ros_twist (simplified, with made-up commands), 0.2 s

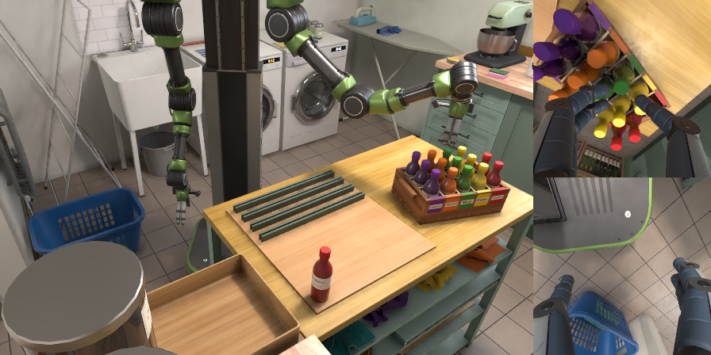R 98 -224 514, 9 0 -100, 100 -1 9, 126, tips 0 -75 146, 12 74 147, -12 74 147. L 329 796 1082, 8 1 -100, -88 48 -7, 34, tips 0 26 145, 12 -25 147, -12 -25 147. Base. Camera 1575 235 1731, -83 -4 -56, -6 100 1

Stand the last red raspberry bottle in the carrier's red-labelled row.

right_twist: {linear: {x: 0.000, y: 0.000, z: 0.000}, angular: {x: 0.00, y: 0.00, z: 0.00}}
right_gripper: {position: 0.126}
right_thumb: {thumb_x: 0.000, thumb_y: 0.000, thumb_z: 0.000}
right_index: {index_x: 0.000, index_y: 0.000, index_z: 0.000}
right_middle: {middle_x: 0.000, middle_y: 0.000, middle_z: 0.000}
left_twist: {linear: {x: 0.023, y: -0.021, z: 0.005}, angular: {x: 0.06, y: -0.02, z: -0.06}}
left_gripper: {position: 0.033}
left_thumb: {thumb_x: 0.000, thumb_y: 0.000, thumb_z: 0.000}
left_index: {index_x: 0.000, index_y: 0.000, index_z: 0.000}
left_middle: {middle_x: 0.000, middle_y: 0.000, middle_z: 0.000}
cmd_vel: {linear: {x: 0.000, y: 0.000}, angular: {z: 0.00}}
